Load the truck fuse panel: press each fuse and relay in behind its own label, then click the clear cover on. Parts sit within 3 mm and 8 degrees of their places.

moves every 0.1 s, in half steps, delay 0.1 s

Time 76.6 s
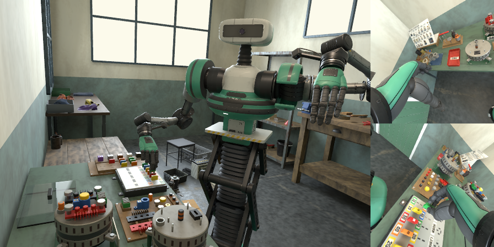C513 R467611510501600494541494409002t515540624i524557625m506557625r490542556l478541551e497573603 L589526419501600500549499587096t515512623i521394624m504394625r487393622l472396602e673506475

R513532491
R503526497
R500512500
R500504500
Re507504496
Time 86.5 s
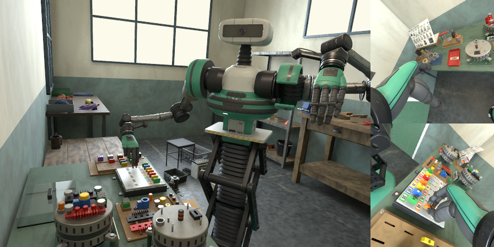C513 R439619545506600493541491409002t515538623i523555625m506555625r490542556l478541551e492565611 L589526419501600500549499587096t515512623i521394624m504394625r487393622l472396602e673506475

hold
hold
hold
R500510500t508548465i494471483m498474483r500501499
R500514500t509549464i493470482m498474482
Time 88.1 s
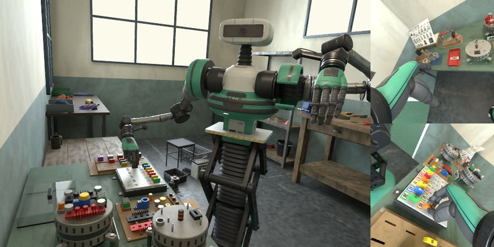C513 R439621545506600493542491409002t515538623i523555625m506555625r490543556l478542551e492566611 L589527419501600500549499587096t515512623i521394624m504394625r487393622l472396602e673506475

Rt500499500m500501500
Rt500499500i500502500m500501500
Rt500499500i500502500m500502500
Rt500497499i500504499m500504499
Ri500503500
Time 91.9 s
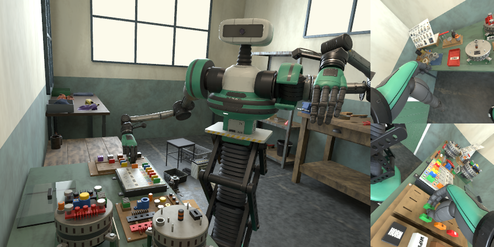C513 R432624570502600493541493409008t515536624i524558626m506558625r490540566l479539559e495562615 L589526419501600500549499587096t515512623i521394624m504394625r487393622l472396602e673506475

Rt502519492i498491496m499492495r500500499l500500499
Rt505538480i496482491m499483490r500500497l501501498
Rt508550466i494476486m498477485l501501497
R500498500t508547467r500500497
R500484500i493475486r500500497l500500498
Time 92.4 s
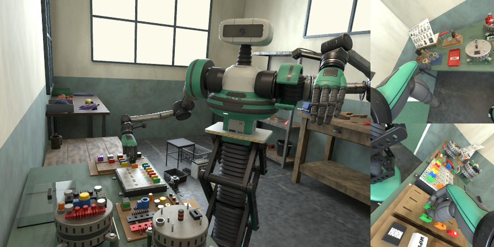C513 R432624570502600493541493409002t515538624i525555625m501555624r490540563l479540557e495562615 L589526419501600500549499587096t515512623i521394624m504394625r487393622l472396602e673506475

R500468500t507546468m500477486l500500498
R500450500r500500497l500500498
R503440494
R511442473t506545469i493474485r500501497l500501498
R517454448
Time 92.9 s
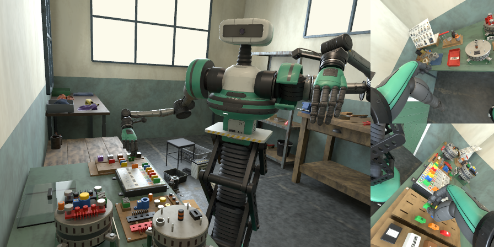C513 R432613569502600493541493409002t516539623i525556625m506556625r490540559l479540554e496560618 L589526419501600500549499587096t515512623i521394624m504394625r487393622l472396602e673506475

R525474424500500500500
R530492412r500501498l500501498
R531498408
R530500412
R524510429
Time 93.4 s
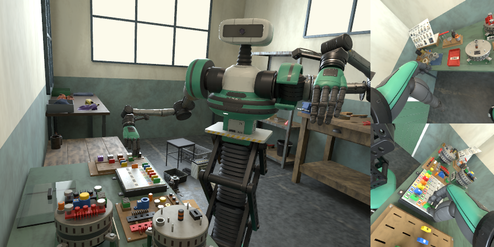C513 R438609550502600494541494409002t516539623i524556625m506556625r490542557l478541551e495563615 L589526419501600500549499587096t515512623i521394624m504394625r487393622l472396602e673506475

R517522448r500502499
R511530471
R505532487
R501522499
R500510500
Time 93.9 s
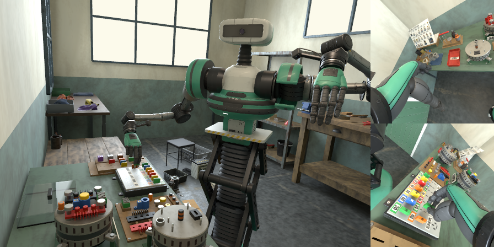C513 R442615538502600494541493409002t516539623i524556625m506556625r490543556l478541551e494566611 L589526419501600500549499587096t515512623i521394624m504394625r487393622l472396602e673506475

hold
R500502500
hold
hold
hold
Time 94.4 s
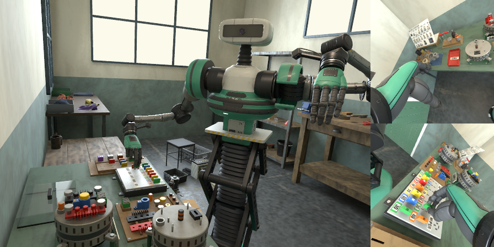C513 R442617538502600493541493409002t516539623i524556625m506556625r490543556l478541551e494566611 L589526419501600500549499587096t515512623i521394624m504394625r487393622l472396602e673506475

R499500501499500501500t505545470i493473485
R497504503496498501500
R497508503494496500500
R499510501
R500510500
R499510499
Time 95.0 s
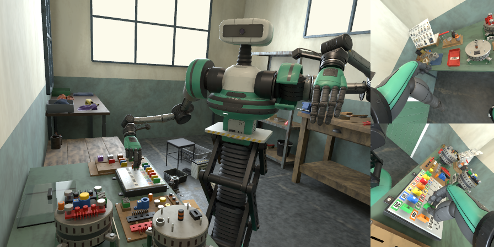C513 R442619539502600490543491410002t516539623i525556625m506556625r490543556l478541551e494567610 L589526419501600500549499587096t515512623i521394624m504394625r487393622l472396602e673506475

R499508499
hold
hold
hold
R500508500t506548465i493470482m498474483
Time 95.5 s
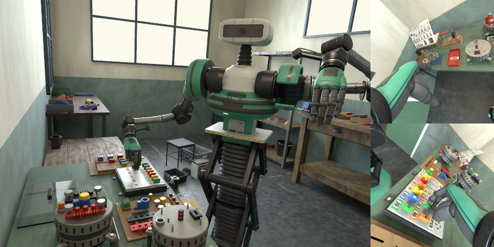C513 R442620539502600491542491410002t516539623i525556625m506556625r490543556l478541551e494567610 L589526419501600500549499587096t515512623i521394624m504394625r487393622l472396602e673506475

R500514500t506549464
R500516500t506549463
R500518500i493469481
R500522500
R499522499
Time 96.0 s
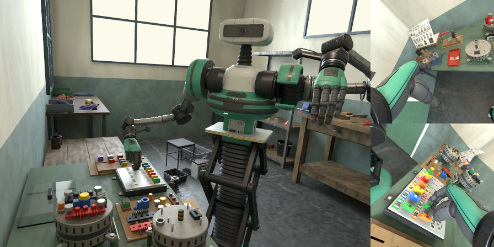C513 R442622539501600490543491410002t516540623i524556625m506556624r490543556l478541551e494567610 L589526419501600500549500587096t515512623i521394624m504394625r487393622l472396602e673506475

R499518499t509550461i493471483m498474482
hold
hold
hold
R500508500
R500500500t506541474i494478489m499479488
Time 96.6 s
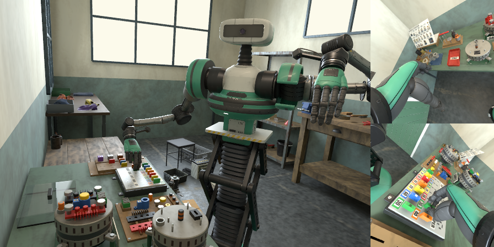C513 R442622539501600490543491410002t516540623i524556625m506556624r490543556l478541551e494568609 L589526419501600500549500587096t515512623i521394624m504394625r487393622l472396602e673506475

Rt501516494i498492497m500492497
Rt500499500i499500500m500501500
Ri499501500
Rt500499499i500502499m500502499
R500500500t500499499i500502499m500502499
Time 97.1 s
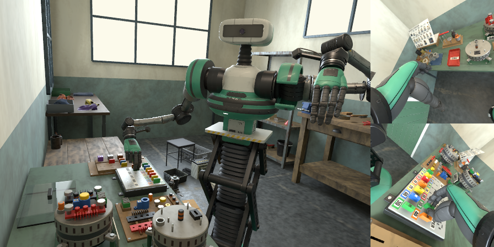C513 R442622539501600491543491410007t516537623i525558625m506558625r490543556l478541551e494568610 L589526419501600500549499587096t515512623i521394624m504394625r487393622l472396602e673506475

Rt500497500i500504500m500504500
hold
R500496500t500497500i500502500m500501500
R500484500t500497500m500499500
R497470503m500498500
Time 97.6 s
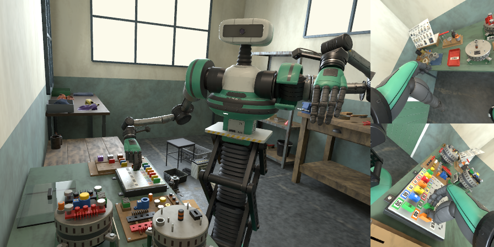C513 R442621539502600491542491410013t516534623i525562625m506561624r490543556l478541551e495567610 L589526419501600500549499587096t515512623i521394624m504394625r487393622l472396602e673506475

R481464515t500498500m500499500r500499502l500499501
R461466528t499499501m500501501r500496504l501497503
R438480545503502500500i499500500r500499505l501498505
R423492555r500499503
R417500561r500500506
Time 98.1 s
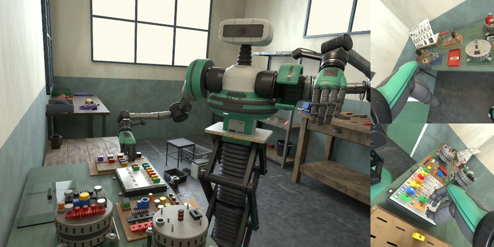C513 R432614546501600491542492410015t516532624i524562625m506561625r490541560l479539554e490565611 L589526419501600500549499587096t515512623i521394624m504394625r487393622l472396602e673506475

R417500561503500500500l500501503
R417500558r500499505l500500503
R420500558503502500500
R430504551503502500500
R445512541l500500501
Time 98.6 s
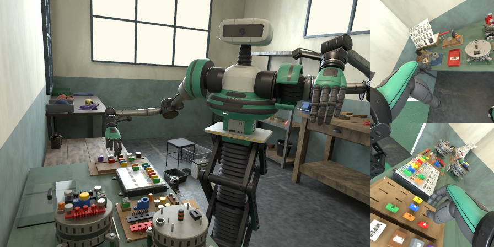C513 R412614561502600492541492409015t515532624i524562625m506561625r490540566l479539558e477560608 L589526419501600500549499587096t515512623i521394624m504394625r487393622l472396602e673506476

R467522523
R485528511503500503500
R497522503
R500512500
R500504500500500500500
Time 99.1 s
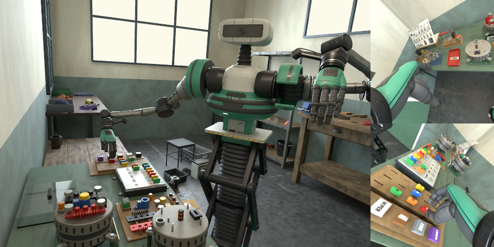C513 R406619566501600493541493409015t515532624i524562625m506561625r490540566l478539559e471558604 L589526419501600500549499587096t515512623i521394624m504394625r487393622l472396602e673506475

hold
hold
R501500499
hold
hold
hold
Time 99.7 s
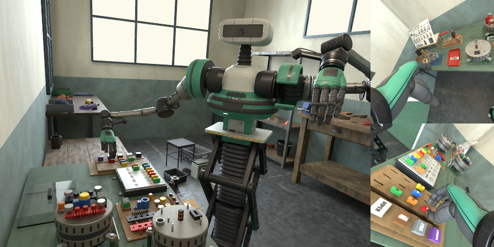C513 R406619566501600493541493409015t515532624i524562625m506561625r490540566l478539559e471558604 L589526419501600500549499587096t515512623i521394624m504394625r487393622l472396602e673506475

R499508499
R499518499
R500522500
R500522500
R500514500e496498498
hold
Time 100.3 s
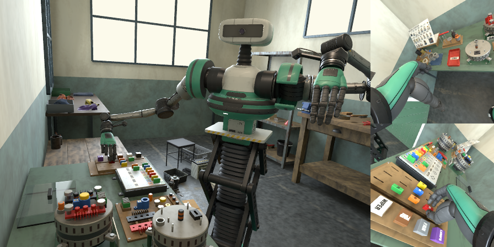C513 R406624566502600493541493409015t515532624i524562625m506561625r490540566l478539559e470559603 L589526419501600500549499587096t515512623i521394624m504394625r487393622l472396602e673506475

hold
Rt500502501i500499501m500497500
Rt500504501i500497501m500495500
Rt500504500i500496500
Rt500506500i500494500m500495500
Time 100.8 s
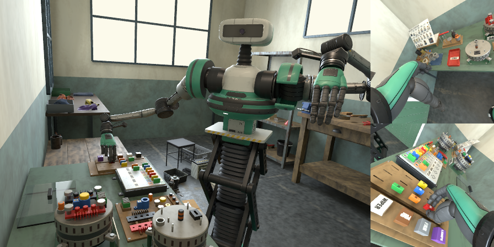C513 R406624566502600493541493409012t515533625i524561626m506559625r490540566l478539559e470558603 L589526419501600500549499587096t515512623i521394624m504394625r487393622l472396602e673506475

Rt499506500i500494500m500495500
Rt499501500i500494500m500499500
Rt502520492i498491496m500491495r500500498l501500499
Rt505539478i496482490m499482488r500500497l501500497
R500498500t509551464i494476486m498475483
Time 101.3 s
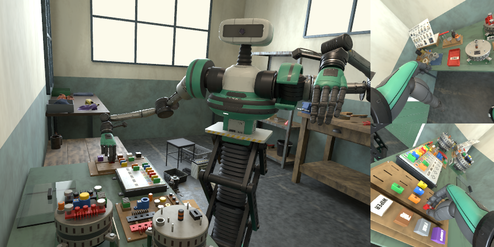C513 R406624566502600493541493409005t515536625i524555626m506556626r490540566l479539559e470558603 L589526419501600500549499587096t515512623i521394624m504394625r487393622l472396602e673506475

R500482500t508548466r500500497
R500464500t508549466m498474483r500500497l500500498
R503442497i493475486l500500498
R512432492i494474486r500500497l500501498
R535444473r499500497l501501498
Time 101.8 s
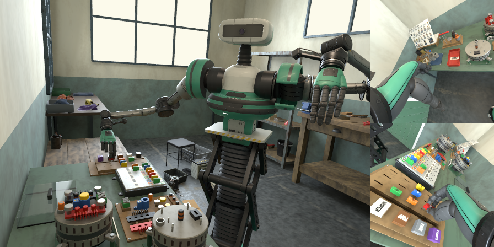C513 R406617565501600493541493409002t515539624i524556625m506555625r491540561l479539555e471557605 L589526419501600500549499587096t515512623i521394624m504394625r487393622l472396602e673506475

R560466450
R579484435t509548467r500501498l500501498
R584494429
R586500428e546518511
R586502428r499501498l500501499
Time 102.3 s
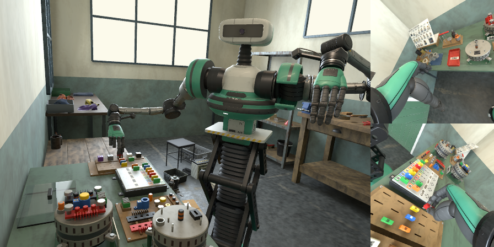C513 R423609551501600494541494409002t515539624i524556625m506555625r491541558l479541552e484562611 L589526419501600500549499587096t515512623i521394624m504394625r487393622l472396602e673506475

R584500429
R581502432
R570508443r500502499l500500499
R552518456
R529528475
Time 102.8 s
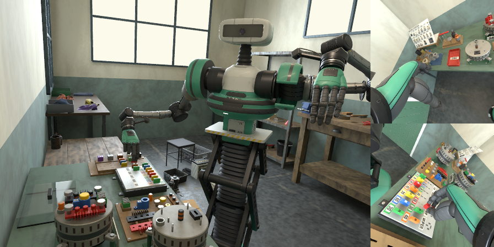C513 R441610535501600494541494409002t515539624i524556625m506555625r490542556l478542551e490565611 L589526419501600500549499587096t515512623i521394624m504394625r487393622l472396602e673506475

R512534489
R502526496
R499512499
R500504500
hold
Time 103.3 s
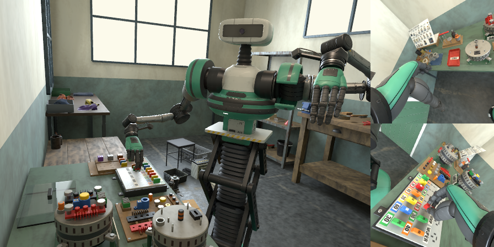C513 R445617531501600494541494409002t515539624i524556625m506555625r490543556l478542551e492567610 L589526419501600500549499587096t515512623i521394624m504394625r487393622l472396602e673506476

hold
hold
hold
R500502500500498500500
R500502500503496500500
R500504500503496500500
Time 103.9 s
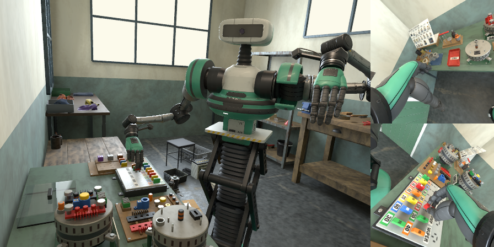C513 R445617531501600494542494409002t515539624i524556625m506555625r490543556l478542551e492567610 L589526419501600500549499587096t515512623i521394624m504394625r487393622l472396602e673506476

R500508500
R500510500
R500510500
R500508500
hold
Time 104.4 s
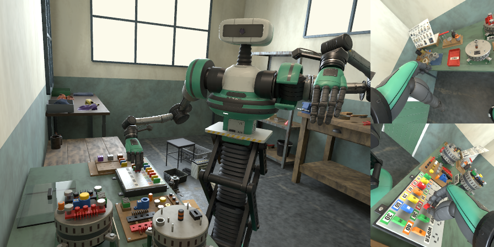C513 R445619531501600495543495410002t515539624i524556625m506555625r490543556l478542551e491567609 L589526419501600500549499587096t515512623i521394624m504394625r487393622l472396602e673506476

hold
hold
R500508500t510551461i494472483m498472480
R500514500t510552460i494471483m497471480
R500516500
R500520500
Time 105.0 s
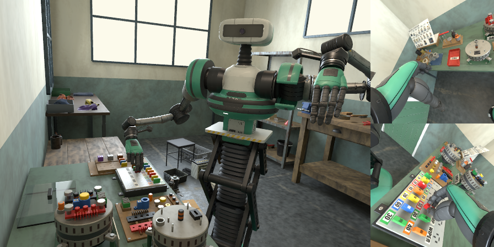C513 R445620531501600495543495410002t515539624i523556625m506555625r490543556l478542551e491567609 L589526419501600500549499587096t515512623i521394624m504394625r487393622l472396602e673506476

R500522500
R500522500
R500520500
hold
hold
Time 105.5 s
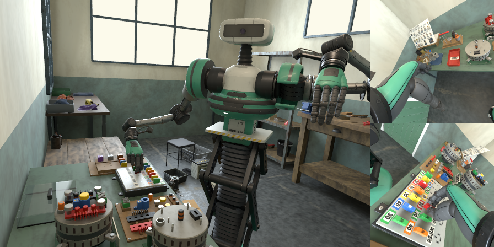C513 R445622531501600494543495410002t515539624i523556625m506555625r490543556l478542551e492567609 L589526419501600500549500587096t515512623i521394624m504394625r487393622l472396602e673506476

R500510500
R500500500t506543473i495477489m498478487
Rt502517494i498492497m499492496
Rt500499500i500501500m500500499
Rt500499500m500501500
Rt500499500i500502500m500501500
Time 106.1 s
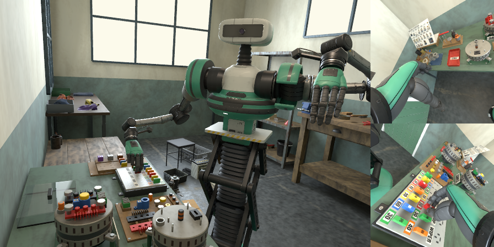C513 R445621531501600495543495410004t515537624i524557625m506556625r490543556l478542551e492567609 L589526419501600500549499587096t515512623i521394624m504394625r487393622l472396602e673506475

R500500500t500499500i500502500m500502500
Rt500496500i500505500m500505500r500499501l500499501
Rt500495500r500499502
Rt500496500i500502500r500498506l501498505
Rt500499500r500499504l501499504
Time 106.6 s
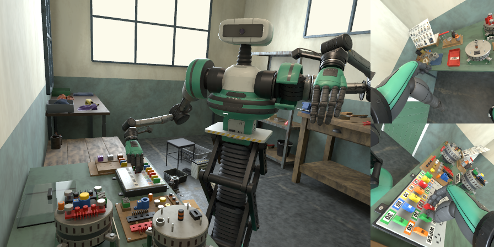C513 R445621531501600495543495410014t515533624i524561625m506561625r490542557l478541551e492567609 L589526419501600500549499587096t515512623i521394624m504394625r487393622l472396602e673506475

R500498500l501499506
R500484500r500498503
R496470504r500498503l500499504
R484466518r500499503l500500502
R471470536r500500502
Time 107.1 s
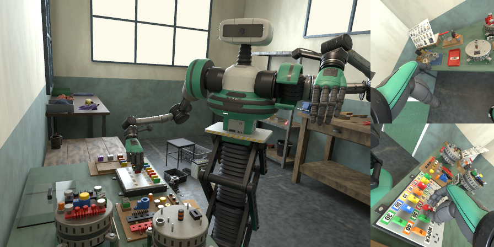C513 R445618532501600495543495410015t515532624i524562625m506562625r490539563l479539558e491566609 L589526419501600500549499587096t515512623i521394624m504394625r487393622l472396602e673506475

R453482555
R438492569497502500500r500501502
R434498576
R437502573500502500500
R446506562
